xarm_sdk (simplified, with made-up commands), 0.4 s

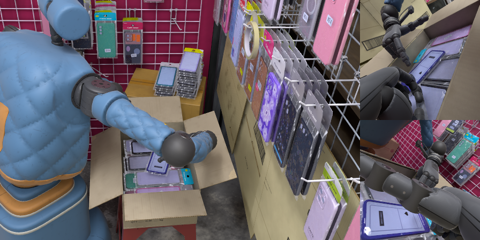R 418 -336 602, 4 28 -96, 10 95 28, 44, tips 125 10 37, 29 101 125, 6 41 65, -13 37 59. L 400 -166 573, 1 -17 -99, -22 96 -17, 0, tips 17 -34 107, 25 -58 109, 6 -44 73, -13 -41 65. Camera -500 -1155 1684, 61 52 -60, 68 -73 6
right.set_servo_cartesian([417.9, -336.0, 602.0, 163.8, 0.3, 173.9])
right.set_gripper_position(391)
right.move_thumb(125.0, 9.9, 36.7)
right.move_index(28.5, 100.6, 124.5)
right.move_middle(5.6, 40.5, 64.8)
right.move_ring(-13.0, 37.3, 59.1)
left.set_servo_cartesian([399.9, -166.0, 573.3, -170.3, -1.8, -167.5])
left.set_gripper_position(3)
left.move_thumb(17.0, -34.0, 107.1)
left.move_index(24.9, -57.8, 108.7)
left.move_middle(5.6, -43.9, 73.2)
left.move_ring(-13.2, -40.6, 65.2)

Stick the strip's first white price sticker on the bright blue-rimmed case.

right.set_servo_cartesian([418.0, -336.0, 601.8, 163.8, 0.3, 173.9])
right.set_gripper_position(393)
right.move_thumb(125.5, 10.0, 36.7)
right.move_index(28.6, 100.5, 124.5)
right.move_middle(5.6, 40.6, 64.7)
right.move_ring(-13.0, 37.4, 59.0)
left.set_servo_cartesian([396.7, -160.4, 579.2, -172.2, -0.9, -165.0])
left.set_gripper_position(0)
left.move_thumb(17.0, -35.0, 107.1)
left.move_index(24.9, -56.9, 108.7)
left.move_middle(5.6, -43.9, 71.2)
left.move_ring(-13.2, -40.6, 63.2)
